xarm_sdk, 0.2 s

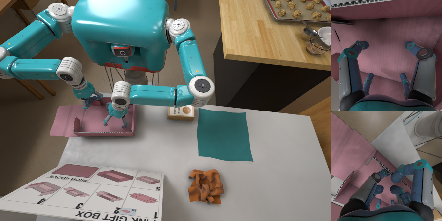R 372 -104 816, 0 0 -100, -16 99 0, 6, tips 0 0 123, 19 0 91, 0 20 91, -19 0 91. L 429 24 788, 5 -31 -95, -80 56 -23, 100, tips 0 57 123, 57 0 123, 0 -57 123, -57 0 123. Base. Camera 726 267 1488, -47 -1 -88, -13 99 5
right.set_servo_cartesian([371.9, -104.3, 816.3, 179.8, 0.0, -171.0])
right.set_gripper_position(41)
right.move_thumb(0.0, 0.1, 123.4)
right.move_index(19.4, 0.0, 91.0)
right.move_middle(0.0, 19.5, 91.0)
right.move_ring(-19.2, 0.0, 91.3)
left.set_servo_cartesian([429.0, 24.4, 788.0, -166.4, -12.8, -127.9])
left.set_gripper_position(674)
left.move_thumb(0.0, 56.6, 123.1)
left.move_index(56.7, 0.0, 123.0)
left.move_middle(0.0, -56.7, 123.3)
left.move_ring(-56.8, 0.0, 122.9)
base.move(0.0, 0.0, 0.0)

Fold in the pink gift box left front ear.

right.set_servo_cartesian([374.6, -105.3, 816.6, 179.7, -0.1, -171.1])
right.set_gripper_position(35)
right.move_thumb(0.0, 0.3, 122.7)
right.move_index(19.9, 0.0, 91.0)
right.move_middle(0.0, 19.6, 91.0)
right.move_ring(-19.1, 0.0, 91.4)
left.set_servo_cartesian([429.2, 25.0, 778.5, -165.7, -13.4, -127.9])
left.set_gripper_position(659)
left.move_thumb(0.0, 53.8, 124.2)
left.move_index(57.0, 0.0, 122.9)
left.move_middle(0.0, -57.1, 123.1)
left.move_ring(-58.4, 0.0, 123.5)
base.move(0.2, 0.0, 0.0)
